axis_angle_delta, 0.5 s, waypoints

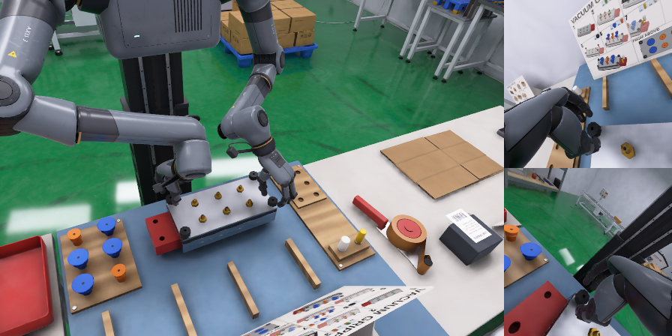R 307 -79 118, 1 0 -100, -99 -17 -1, 39, tips 17 19 124, 26 75 125, 6 74 125, -13 40 67. L 423 176 119, 0 -1 -100, -87 -50 0, 39, tips 17 -19 123, 26 -74 124, 6 -74 125, -13 -40 66. Base. Camera 937 -230 821, -62 39 -68, 46 88 9

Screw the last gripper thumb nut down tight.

right position: 0.0 -0.2 -1.5; rotation: 0.77 -0.62 -0.15 0.1; gripper: 3.8; thumb: -0.1 0.1 0.0; index: 0.0 -0.1 0.0; middle: 0.0 -0.1 0.0; ring: 0.0 0.0 0.0
left position: 0.0 -0.2 -1.5; gripper: 3.8; thumb: 0.0 -0.2 0.0; index: 0.0 0.1 0.0; middle: 0.0 0.1 0.0; ring: 0.0 0.0 0.0
base: 0.0 0.0 0.0
